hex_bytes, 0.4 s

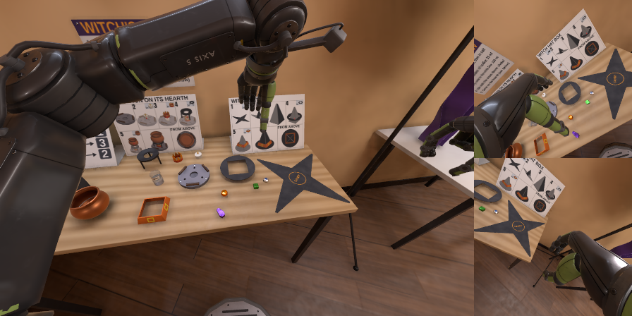R 459 239 261, -1 100 0, -4 0 100, 44, tips 15 17 125, 23 76 126, 6 76 125, -10 40 66, -21 39 60. L 58 192 382, 0 100 0, 5 0 -100, 96, tips 15 12 123, 21 -106 124, 4 -106 125, -13 -107 122, -28 -104 102. Base. Head -3 41. Camera 576, 0 66 75, 100 0 0

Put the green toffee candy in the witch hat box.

83D8EC93E83D8B887C8AA800800800800800800800800800800800800800800800800800800800800800000800800800800800800800800800800800800800800800800800800800800
